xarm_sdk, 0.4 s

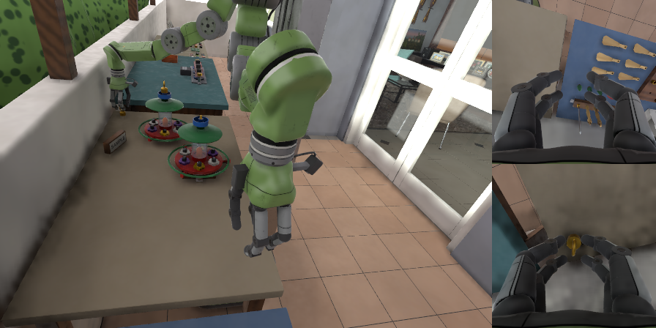R 545 -404 48, 0 0 -100, 25 97 0, 23, tips 18 -20 147, 18 19 147, -18 19 146, -18 -19 147. L 135 654 284, 0 0 -100, -21 98 0, 36, tips 18 26 147, 18 -26 147, -18 -26 147, -18 26 147. Base. Camera 247 942 611, -23 -81 -54, -97 18 13
right.set_servo_cartesian([544.9, -404.1, 48.0, -179.7, -0.1, 165.8])
right.set_gripper_position(152)
right.move_thumb(18.0, -19.6, 147.0)
right.move_index(18.4, 18.9, 146.7)
right.move_middle(-18.4, 19.3, 146.4)
right.move_ring(-18.4, -19.3, 146.7)
left.set_servo_cartesian([135.1, 654.1, 283.6, 180.0, 0.2, -168.1])
left.set_gripper_position(244)
left.move_thumb(18.4, 26.2, 146.8)
left.move_index(18.4, -26.0, 147.1)
left.move_middle(-18.4, -26.4, 146.6)
left.move_ring(-18.4, 26.1, 146.9)
base.move(0.0, 0.0, 0.0)

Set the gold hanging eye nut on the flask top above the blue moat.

right.set_servo_cartesian([545.1, -404.0, 16.3, -179.7, 0.0, 158.4])
right.set_gripper_position(153)
right.move_thumb(18.0, -18.9, 147.2)
right.move_index(18.4, 18.7, 146.3)
right.move_middle(-18.4, 19.5, 146.1)
right.move_ring(-18.4, -19.6, 146.8)
left.move_thumb(18.4, 26.1, 146.9)
left.move_index(18.4, -26.5, 147.1)
left.move_middle(-18.4, -26.5, 146.5)
left.move_ring(-18.4, 25.8, 146.8)
base.move(0.1, -0.1, 0.0)
